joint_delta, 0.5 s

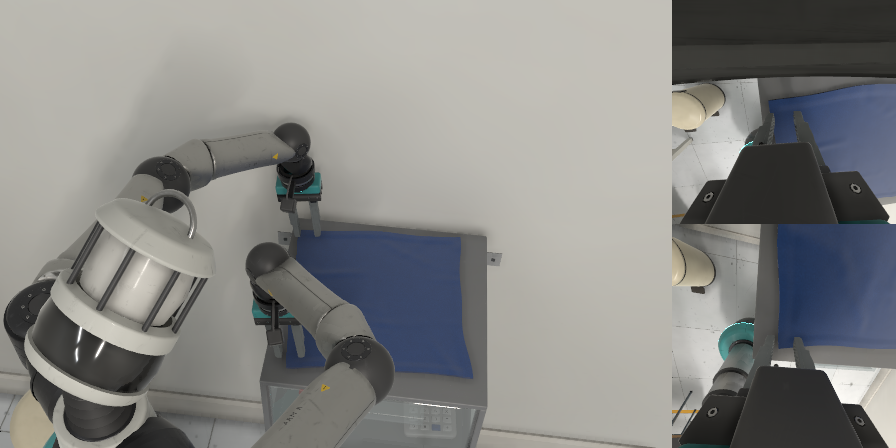R joints 87 -10 -103 78 -95 81 -140, 355 142 910, 8 -7 -99, 75 -65 11, 28. L joints 90 38 -115 41 -66 69 -132, 544 347 912, 8 -7 -99, 75 -66 11, 28. Torso joints 279. Camera -63 -511 2070, 42 53 -74, 79 -61 1

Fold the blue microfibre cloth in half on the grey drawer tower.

R474486482462487481484500 L462492507461505483465500
